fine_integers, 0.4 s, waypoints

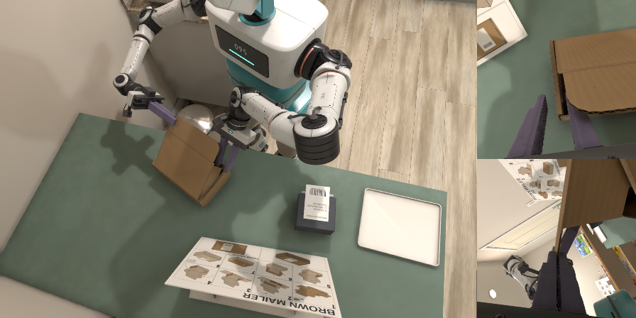R 403 -98 198, -5 100 0, -63 -3 -78, 2. L 399 113 125, 57 4 -82, 7 -100 0, 28. Base. Camera 566 469 1023, -22 -34 -91, -67 74 -11
40271,-9820,19777,-15187,4967,5758,175,39902,11271,12543,-29809,-1019,-9308,2778,0,0,0

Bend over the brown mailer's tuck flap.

39194,-10121,17277,-15405,3903,4689,0,43675,16042,12543,-32181,-845,-6630,2777,21,-34,-4
